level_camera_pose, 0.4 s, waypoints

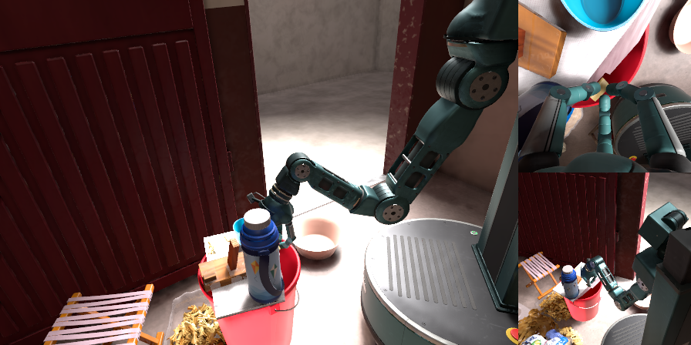R -1 592 691, -2 100 6, 94 0 33, 11, tips 0 -16 151, 10 6 150, -12 7 150. Camera 979, -4 46 89, 100 9 0
R500648423498600506594500533011t500500500i500500500m500500500

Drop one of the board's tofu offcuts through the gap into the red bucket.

R503656423499600505596499528016t500497500i505503501m497502500
